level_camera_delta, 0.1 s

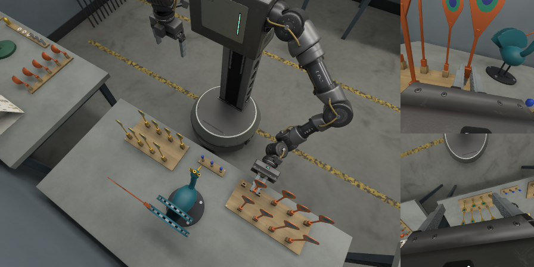R -134 617 667, 0 100 0, 81 0 -59, 110. L 190 941 193, -55 0 -83, -83 0 55, 13. Base. Camera 1031, -3 90 44, 100 4 0

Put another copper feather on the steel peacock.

R500500500 L455467498502501498495 B500500500
